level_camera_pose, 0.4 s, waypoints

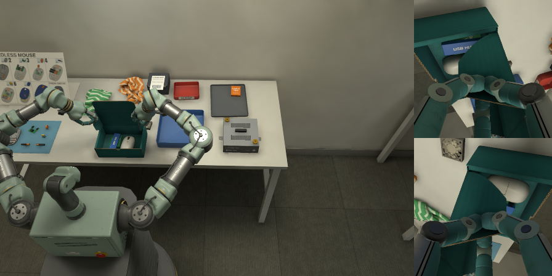R -338 1225 1032, -42 88 23, -44 2 -90, 1, tips 0 -8 146, 7 1 145, -9 7 148. L -565 1225 1036, 43 88 21, -39 -2 92, 1, tips 0 8 146, 6 -1 146, -10 -7 148. Base. Camera 1413, -1 80 60, 100 1 0
R416806508458588523456502410001t500500500i500500500m500500500 L359806509543588521461498592001t500500500i500500500m500500500 B500500500

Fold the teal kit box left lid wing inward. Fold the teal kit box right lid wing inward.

R413818497457575550442519421001t500511494i484495490m519487488 L361818498545576547446481582001t500488493i484507490m519512488
